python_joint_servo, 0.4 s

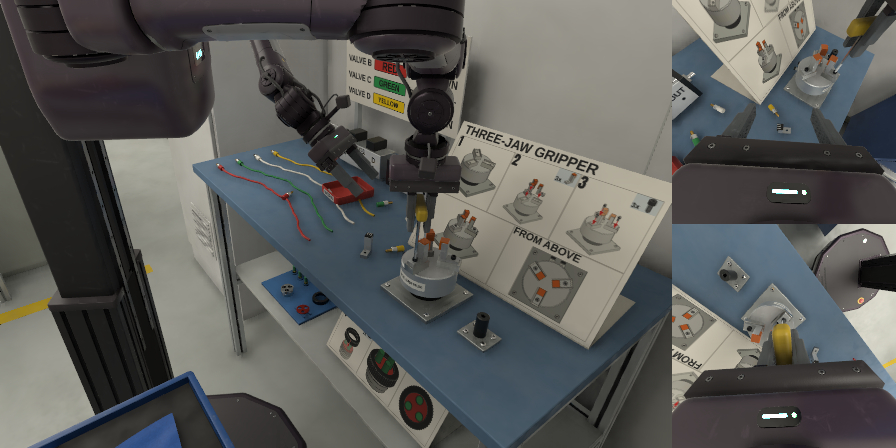R joints 93 18 -110 90 -71 2 81, 475 -48 176, 0 0 -100, -99 16 0, 17. L joints 66 73 -120 133 14 -36 -114, 406 136 174, 65 -38 -65, -50 -87 0, 80. Torso joints 895. Base. Camera 270 -707 581, 8 85 -51, 100 -9 0
right.servo_j([1.616, 0.307, -1.913, 1.569, -1.240, 0.037, 1.421])
right.gripper.move(0.017)
left.servo_j([1.152, 1.268, -2.098, 2.320, 0.236, -0.631, -1.981])
left.gripper.move(0.080)
torso.move(0.895)
base.move(0.000, 0.000, 0.000)

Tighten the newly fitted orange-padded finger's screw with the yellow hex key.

right.servo_j([1.593, 0.314, -1.881, 1.565, -1.267, 0.017, 2.152])
right.gripper.move(0.000)
left.servo_j([1.150, 1.266, -2.099, 2.318, 0.240, -0.631, -1.983])
torso.move(0.896)
